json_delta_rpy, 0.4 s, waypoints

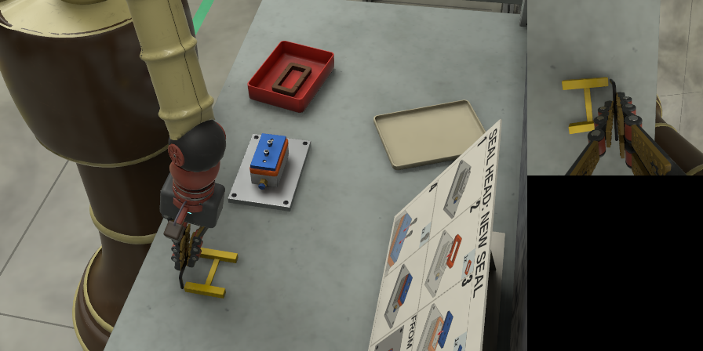R 386 -350 896, -20 -5 -98, -96 -17 21, 4. Camera 929 -1018 1945, -34 61 -72, 91 42 -8

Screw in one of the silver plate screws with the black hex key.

{"arm": {"position": {"x": -0.7, "y": -0.2, "z": 7.0}, "rotation": {"roll": 2.3, "pitch": -10.5, "yaw": -0.1}, "grip": 0.00}}
